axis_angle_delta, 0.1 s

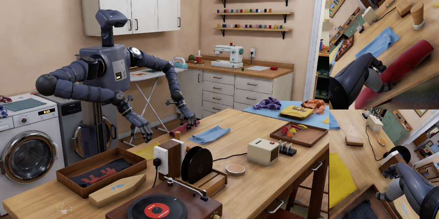R 434 -320 157, 0 0 -100, 99 12 0, 60, tips 15 9 125, 21 84 125, 4 84 125, -13 85 122, -27 87 110. L 450 238 16, 0 0 -100, -94 33 0, 31, tips 17 -8 124, 20 -55 126, 4 -53 126, -13 -50 122, -28 -90 109. Base. Camera 1136 -1514 734, -41 86 -30, 90 43 -2

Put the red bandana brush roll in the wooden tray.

right position: 0.0 0.0 0.0; gripper: 6.0; thumb: 0.0 0.0 0.0; index: 0.0 0.0 0.0; middle: 0.0 0.0 0.0; ring: 0.0 0.0 0.0; little: 0.0 0.0 0.0
left position: 0.0 0.0 0.0; gripper: 1.6; thumb: 0.0 -2.4 -0.3; index: 0.0 1.2 -0.5; middle: 0.0 0.6 -0.3; ring: 0.1 0.4 -0.2; little: 0.0 0.0 0.0
base: 0.0 0.0 0.0
